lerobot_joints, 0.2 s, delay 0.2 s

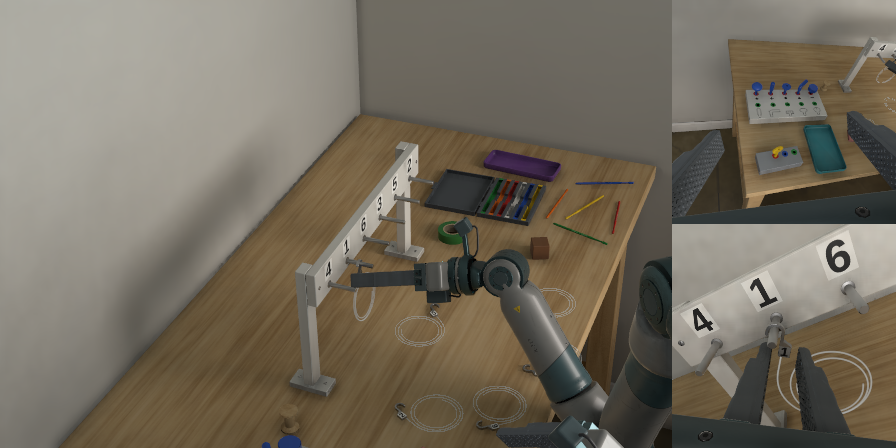R joints -1 13 68 127 -138 66 13, 403 -719 978, 83 -51 -21, -53 -64 -56, 26. L joints 76 31 -33 138 83 -89 -121, 475 26 1236, 39 -73 -57, -70 -63 33, 128. Torso joints 700. Camera 812 815 2155, -19 -81 -55, -96 26 -5
{"right_j1.pos": -1.0, "right_j2.pos": 13.1, "right_j3.pos": 68.3, "right_j4.pos": 126.8, "right_j5.pos": -138.0, "right_j6.pos": 66.5, "right_j7.pos": 12.9, "right_grip.pos": 20, "left_j1.pos": 75.6, "left_j2.pos": 31.4, "left_j3.pos": -32.6, "left_j4.pos": 137.9, "left_j5.pos": 83.5, "left_j6.pos": -88.8, "left_j7.pos": -121.0, "left_grip.pos": 100, "t1.pos": 700.4}

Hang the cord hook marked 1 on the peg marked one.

{"right_j1.pos": -1.7, "right_j2.pos": 12.6, "right_j3.pos": 68.9, "right_j4.pos": 128.0, "right_j5.pos": -137.4, "right_j6.pos": 67.0, "right_j7.pos": 13.2, "right_grip.pos": 20, "left_j1.pos": 75.6, "left_j2.pos": 31.4, "left_j3.pos": -32.6, "left_j4.pos": 137.9, "left_j5.pos": 83.5, "left_j6.pos": -88.8, "left_j7.pos": -120.9, "left_grip.pos": 100, "t1.pos": 700.4}
